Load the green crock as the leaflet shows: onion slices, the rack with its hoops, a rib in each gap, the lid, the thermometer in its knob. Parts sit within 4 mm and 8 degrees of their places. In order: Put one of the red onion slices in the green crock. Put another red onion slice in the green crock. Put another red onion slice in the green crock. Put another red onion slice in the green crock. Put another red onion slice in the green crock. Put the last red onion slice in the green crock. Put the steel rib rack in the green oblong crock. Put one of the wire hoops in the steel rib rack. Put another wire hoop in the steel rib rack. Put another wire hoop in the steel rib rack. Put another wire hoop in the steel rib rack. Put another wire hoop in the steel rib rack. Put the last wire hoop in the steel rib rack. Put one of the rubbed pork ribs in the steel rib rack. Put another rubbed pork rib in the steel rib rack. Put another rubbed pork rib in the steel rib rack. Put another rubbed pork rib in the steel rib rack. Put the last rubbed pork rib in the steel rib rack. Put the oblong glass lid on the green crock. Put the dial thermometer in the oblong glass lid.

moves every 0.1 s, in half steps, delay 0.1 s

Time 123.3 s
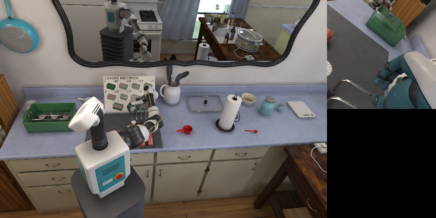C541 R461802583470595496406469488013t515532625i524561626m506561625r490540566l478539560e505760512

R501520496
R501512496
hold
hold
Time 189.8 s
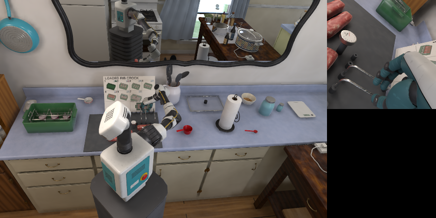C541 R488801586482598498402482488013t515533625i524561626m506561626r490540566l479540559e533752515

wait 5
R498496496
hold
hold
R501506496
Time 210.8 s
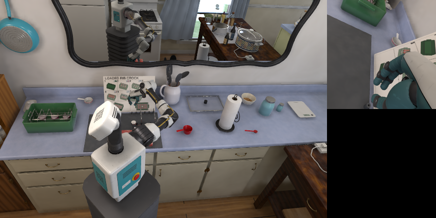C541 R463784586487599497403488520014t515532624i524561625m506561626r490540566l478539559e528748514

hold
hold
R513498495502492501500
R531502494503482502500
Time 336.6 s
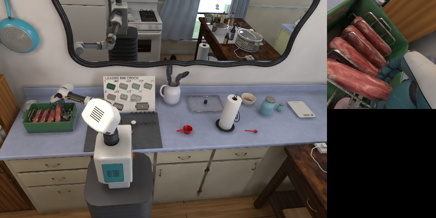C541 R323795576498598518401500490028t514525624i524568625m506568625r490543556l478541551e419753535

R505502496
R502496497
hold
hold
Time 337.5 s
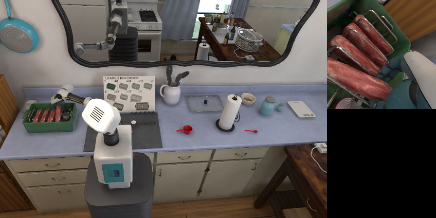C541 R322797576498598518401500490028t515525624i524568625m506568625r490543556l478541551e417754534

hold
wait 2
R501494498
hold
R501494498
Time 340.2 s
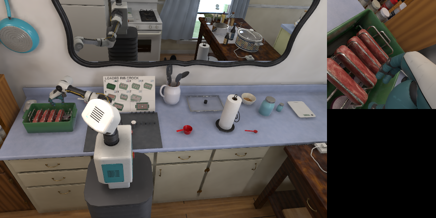C541 R326783573500599515404504474041t515518624i524575625m506575625r490540566l479540559e420746538

R540496470492464490500
R539496471492464490500
R539496471492462490500
R539496471492462490500
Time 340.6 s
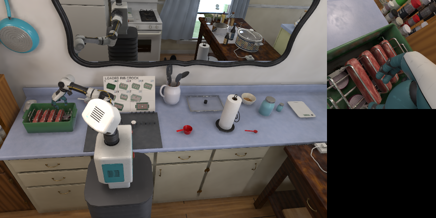C541 R335783567504599511415509447041t515518624i524575625m506575625r490540566l479540559e423740541

R539496471492464490500
R534496475494472491500
R527496482495480494500
R515498489496488495500
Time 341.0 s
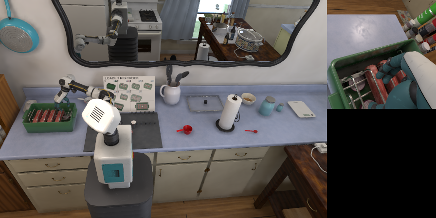C541 R341783563507599508428511432041t515518624i524575625m506575625r490540566l479540559e423739542

hold
R503498495
hold
hold
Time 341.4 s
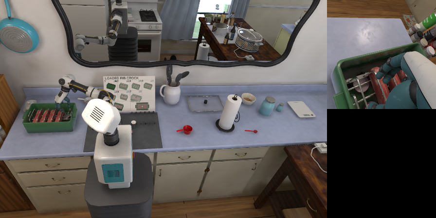C541 R342783562508599507430511429041t515518624i524575625m506575625r490540566l479540559e422740541

hold
B498500501
B491501502
B481502505
B470503508
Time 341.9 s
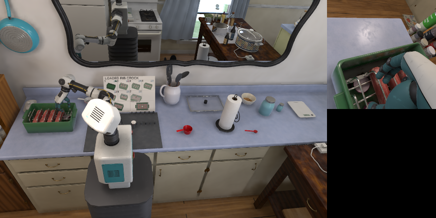C541 R342783562509599507431511429041t515518624i524575625m506575625r490540566l479540559e424740541

B460504511
B451504513
B443505516
B437505518
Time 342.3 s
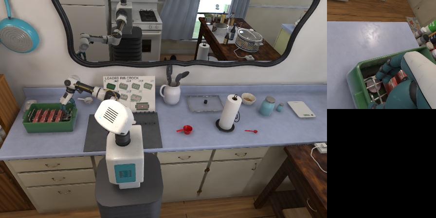C541 R354783559509599507433511427041t515518624i524575625m506575625r490540566l479540559e437739541

R505496496 B435506518
B431506518
B431506519
B431506519
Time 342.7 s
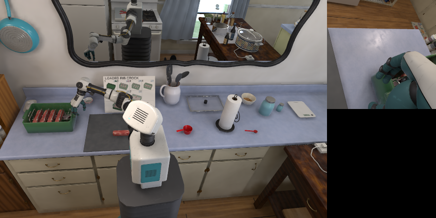C541 R377783554508599508437511423041t515518624i524575625m506575625r490540566l479540559e462740540

B433506518
B436505517
B444504516
B450504514
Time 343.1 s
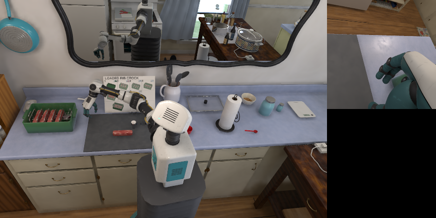C541 R399782551507599508441511420041t515518624i524575625m506575625r490540566l479540559e483740541

B458504511
B468503509
B478502506
B489501503
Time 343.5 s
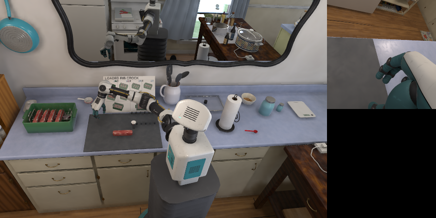C541 R411783549507599508444511418041t515518624i524575625m506575625r490540566l479540559e494740542

hold
hold
hold
hold
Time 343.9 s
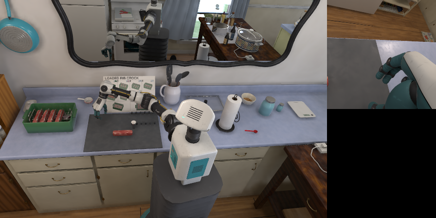C541 R412783549507599508444511418041t515518624i524575625m506575625r490540566l479540559e494740542

hold
hold
hold
hold
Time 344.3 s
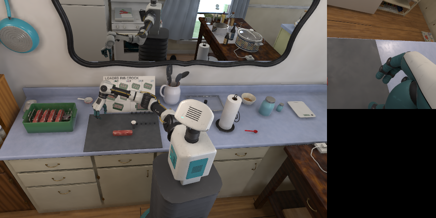C541 R412783549507599508444511418041t515518624i524575625m506575625r490540566l479540559e495740543

hold
R513500492501492498500m500501500
R526502487502482494500
R540502481502470489500
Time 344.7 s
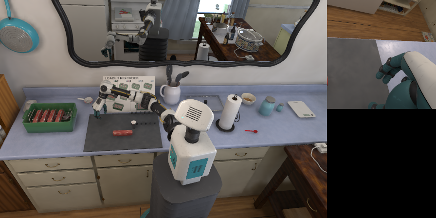C541 R412783549507599508445511417041t515518624i524575625m506575625r490540566l479540559e495739543

R546504476504464488500
R550506474504462488500
R551506475502462487500
R550506476502462487500
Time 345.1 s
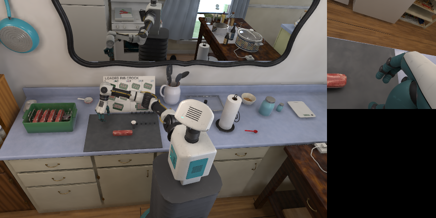C541 R420785545512598513466516407042t515518624i524575625m506576625r490540566l479540559e496739544

R551510475502460487500
R550524476505460486500
R548542477504464488500
R538574480502472489500
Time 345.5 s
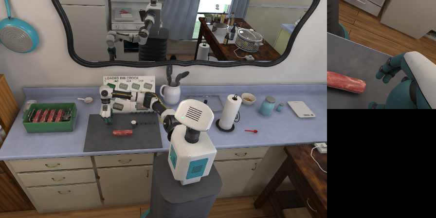C541 R430788541517597519494520402042t515518624i524575625m506576625r490540566l479540559e498739545

R527594485500480493500
R514590490
R506570495
R502538497
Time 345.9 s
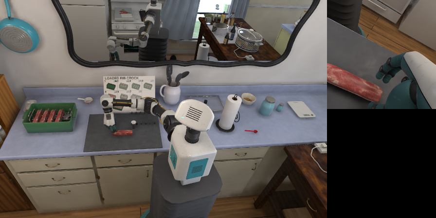C541 R435804538519596522510520403042t515518624i524575625m506576625r490540566l479540559e499749541

hold
hold
R503496499
hold
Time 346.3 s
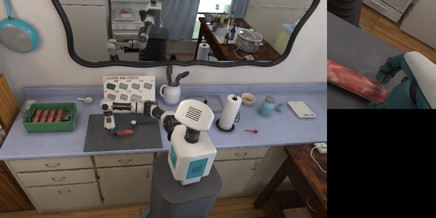C541 R435809538519596522510521403042t515518624i524575625m506576625r490540566l479540559e499753539

hold
hold
R501512496501496498500
R502526494501494498500
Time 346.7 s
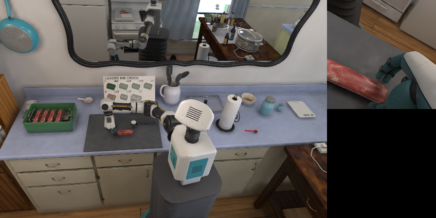C541 R435810539518596522510521403042t515518624i524575625m506576625r490540566l479540559e499753539

R500536493
R502532497
R502522497
hold
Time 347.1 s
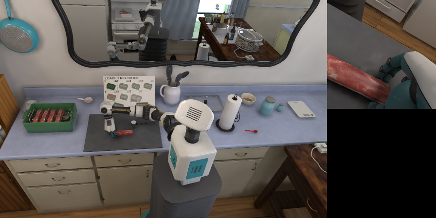C541 R435817538519596523512521403042t515518624i524575625m506576625r490540566l479540559e497759535

hold
hold
Rt500512500i500488500m500489500
hold
Rt500512500i500487500m500488500
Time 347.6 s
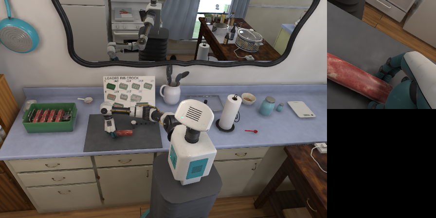C541 R435817538519596523512521403036t515521624i524572626m506573625r490540566l479540559e497759535

Rt501508498i499496498m500499499
Rt502523493i498491496m499494496r500500498l500500498
Rt504537486i497485494m499488494r500500497
R502488497t504537485i497481494m499484493r500500497l501500497
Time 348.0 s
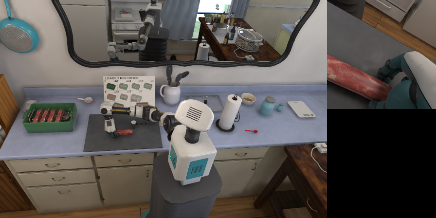C541 R435817538519596523512521403031t515523625i524569626m506570625r490540565l479540559e497759535

R502472497i498478493m500482493r500500497
R501456498i498478493r500500497l501500498
R502446497r500500497l500500498
R504428498r500500497l500500498
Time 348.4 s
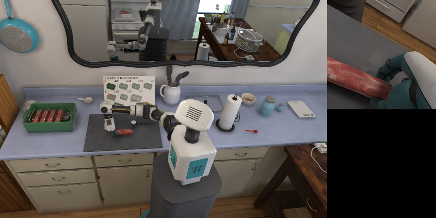C541 R435813538518596523512521403029t515526624i525569626m507570625r490540561l479540556e498757537

R504406498
R498390496500502500500t505535486r500501498l500501498
R490386493499504502500
R475394487498512506500
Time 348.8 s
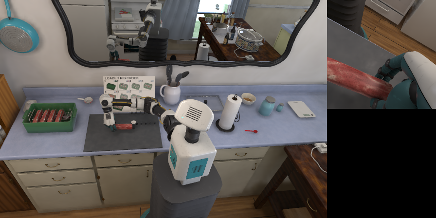C541 R435797538518596523512521403029t515526624i524569626m507570625r490540558l479540553e499746542

R456410479495522511500r499501499l500501499
R441436473494530513500
R434458472493532514500
R431472469494534515500r500501499l500501499
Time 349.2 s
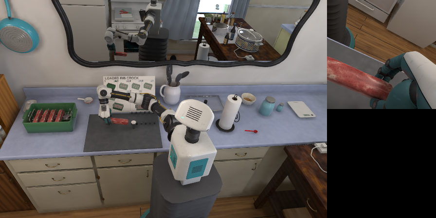C541 R427780535515597518498519402029t515526624i524569626m507570625r490541557l478541552e494742542

R433476471496534517500
R441478473494530515500
R454482478495524514500
R471488485497516508500
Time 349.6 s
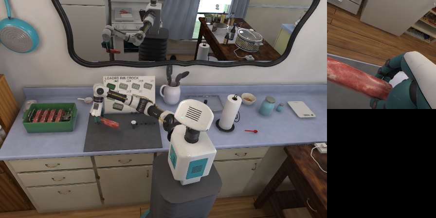C541 R413776529508599512475513404029t515526624i524569626m507570625r490542556l478542551e488746536

R488492492
hold
hold
hold
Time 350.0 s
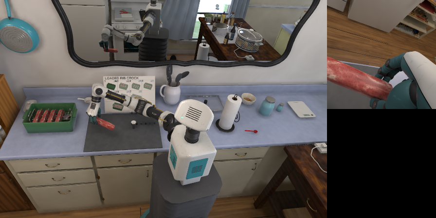C541 R409775528505599510468511406029t515526624i524569626m507570625r490542556l478542551e486747534

hold
hold
R504496498
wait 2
B501500499
B504501497
B508502495
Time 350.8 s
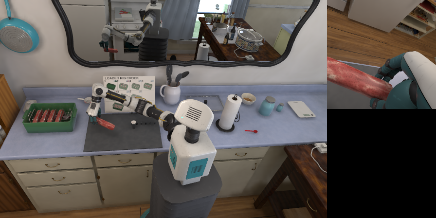C541 R409775528505599510468511406029t515526624i524569626m507570625r490542556l478542551e486747535

Rt506535486m498481493r500501499 B512503492
B516504489
B520505486
B524505483
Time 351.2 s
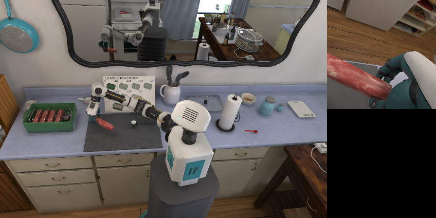C541 R407774529505599510465511407029t517525624i524569626m506569625r490543556l478542551e484747534

B528506481
B532507478
Rt502536485m500484493 B535507476
B538508474
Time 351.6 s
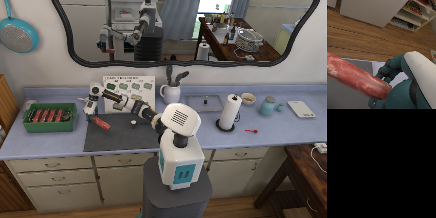C541 R402775531506599509460511409029t517525624i524569626m506568625r490543555l478542551e480747531

B541509472
B544509470
B546509468
B548510467
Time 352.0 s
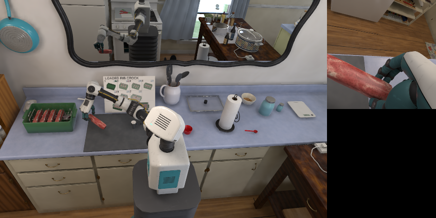C541 R395774534507599509452511413029t516525624i524569626m506569625r490543555l478542551e473747529

B550511466
B553511464
R501496496 B553511463
B553511463
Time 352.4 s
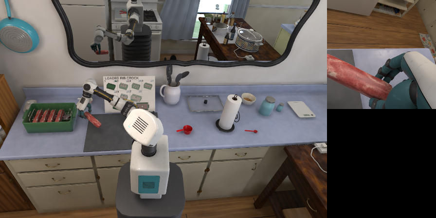C541 R387774540507599508444511418029t516525624i524569626m506569625r490543555l478542551e464747526

Rt502535486 B554511463
B555511463
B553510463
B553510464
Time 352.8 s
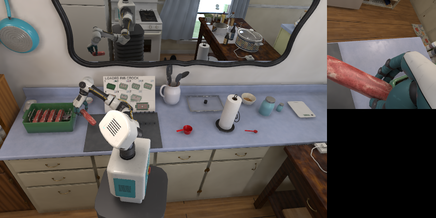C541 R379775546508599507435511425029t515525624i524569626m506569625r490543555l478542551e455747524

B552511464
B551511465
B550510466
B547509468
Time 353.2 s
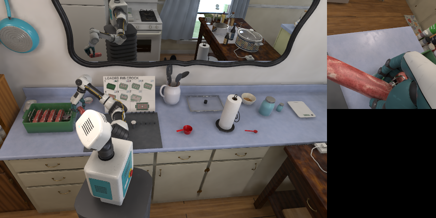C541 R372775553509599506427511432029t515525624i524569626m506569625r490543555l478542551e445747523

B546509468
B543509470
B541509472
B537508474
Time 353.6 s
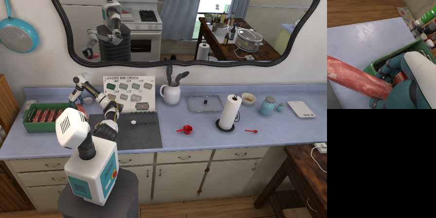C541 R367775560510599505422511439029t515525624i524569626m506569625r490543555l478542551e437747523

B534507476
B530507479
B528506481
B524505484
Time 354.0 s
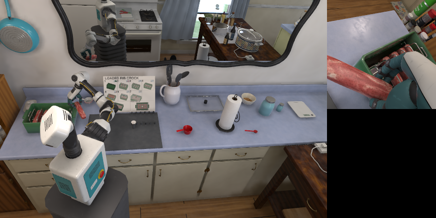C541 R364775566510599505417511445029t515525624i524569626m506569625r490543555l478542551e430747524

B519504487
B515504489
B511503492
B507502495
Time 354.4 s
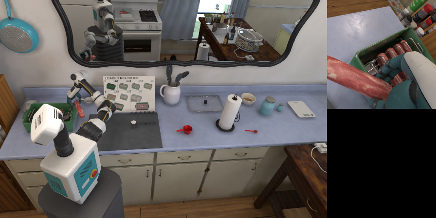C541 R362775568510599504415511448029t515525624i524569626m506569625r490543555l478542551e427747525

hold
hold
hold
R486494503503508502500
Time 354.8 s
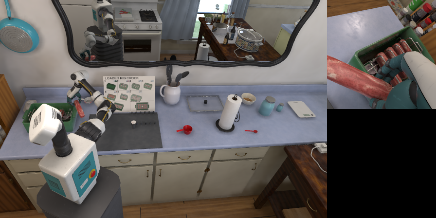C541 R362775568510599504415511448029t515525624i524569626m506569625r490543555l478542551e427747525

R465494508505518506500
R447496514508526510500
R437494517511532512500
R432494521513536514500
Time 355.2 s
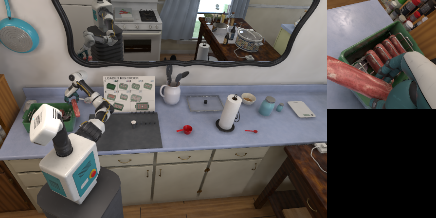C541 R355775571506600507409509459029t515525624i524569626m506569625r490543555l478542551e424749524

R432494521514536515500
R431500523514536515500
R433510519513534514500
R452546513509522508500
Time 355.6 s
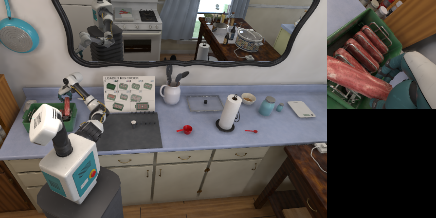C541 R341775576500599515401502483029t515525624i524569626m506569625r490543555l478542551e416754522

R477578506505510503500
R494590501
R503576499
R502554497
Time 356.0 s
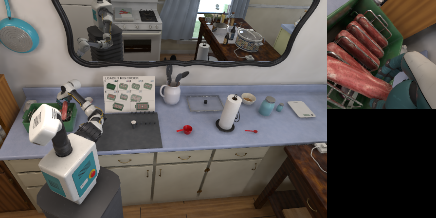C541 R336790578498598518400500490029t515525624i524569626m506569625r490543555l478542551e412761517

R503534495
R502514494
R501502496
hold
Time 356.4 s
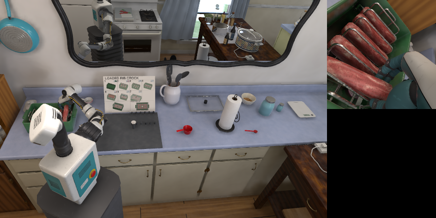C541 R336797578498598518400500490029t515525624i524569626m506569625r490543555l478542551e413764516

hold
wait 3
R501494498
hold
hold
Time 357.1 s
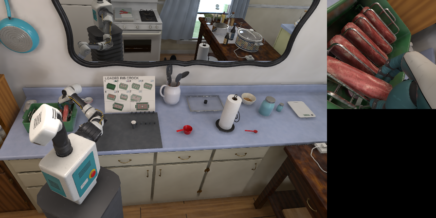C541 R336797578498598518400500490029t515525624i524569626m506569625r490543555l478542551e412764516

R501494496
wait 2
Rt501519495i498489497m500491497
Rt499500500i500499500m500499500
Rt500498500i500502500m500502500
Rt500497500i500504500m500504500
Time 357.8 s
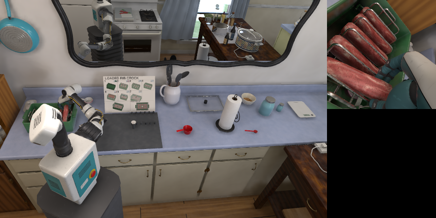C541 R336797578498598518400500490031t515524625i524569626m506570625r490543555l478542551e412764516

R502496497502500501500t500494500i500507500m500507500r500499502l500499501
Rt500495500i500505500m500505500r500498506l501498505
Rt500498500i500501500m500501500r500499504l500499503
Rr500497504l501498505
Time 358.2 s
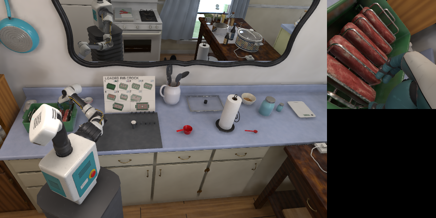C541 R336797578498598519400500490043t515518625i524576626m506576625r490542558l478541553e413764516

R499488497r500499505l500500503
R499472497l500500502
R501454496r500501503l500500502
R502440497
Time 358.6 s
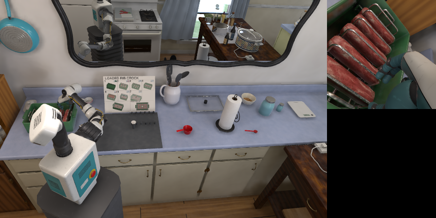C541 R336794578498598519400500490042t515518625i524575626m506575625r490540565l478540557e413763516

R502428497497506501500r500500501
R501418498496518502500
R499416497493530503500l501499501
R501424498493536503500
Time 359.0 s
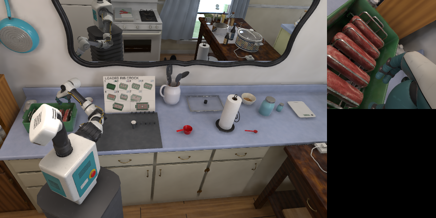C541 R336782578498598517400499495042t515518625i524575626m506575625r490540566l478540559e412760518

R501428498493540503500
R501432498493540503500
R501432498492538504500
R501432498492538504500
